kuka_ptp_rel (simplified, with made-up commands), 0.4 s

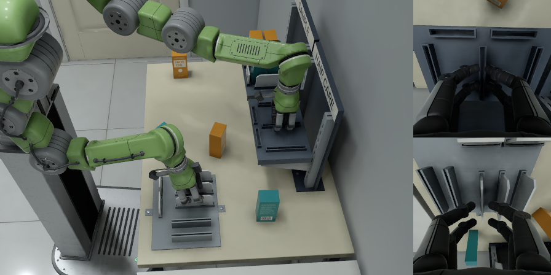R joints 0 -34 41 102 145 114 46, 410 -186 87, 26 4 -97, -13 99 1, 22, tips 19 -19 146, 18 19 147, -18 19 146, -18 -19 147. L joints -17 47 25 23 141 117 75, 657 16 179, 0 0 -100, -12 99 0, 5, tips 18 11 146, 18 -11 146, -18 -11 146, -18 11 146. Torso joints 805. Base. Camera 501 -847 1158, -5 63 -78, 100 7 -1

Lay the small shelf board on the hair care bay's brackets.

R: GRIP(22.2)
L: PTP_REL {A1 0.11, A2 2.13, A3 -4.61, A4 -0.34, A5 2.08, A6 -3.82, A7 1.94}
L: GRIP(0.0)
